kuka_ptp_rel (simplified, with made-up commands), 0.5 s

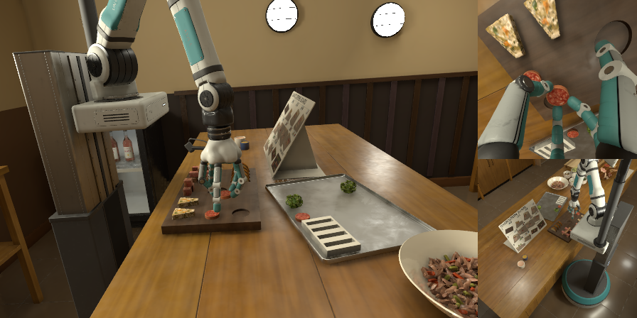R joints 34 32 130 0 17 -42, 378 -216 78, 0 0 -100, 99 15 0, 34, tips 0 -24 146, 89 -29 145, 15 21 146, -15 21 146, -89 -29 145. Torso joints 878. Base. Camera 426 -957 402, 0 95 -30, 100 -2 -7

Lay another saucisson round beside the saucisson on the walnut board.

PTP_REL {A1 1.98, A2 3.83, A3 3.03, A4 -2.24, A5 -6.86, A6 0.73}
GRIP(35.2)
SET_thumb({thumb_x 0.0, thumb_y -6.4, thumb_z 2.4})
SET_index({index_x 0.0, index_y -0.1, index_z 0.3})
SET_middle({middle_x 4.0, middle_y 4.2, middle_z 2.0})
SET_ring({ring_x -2.9, ring_y 4.1, ring_z 1.6})
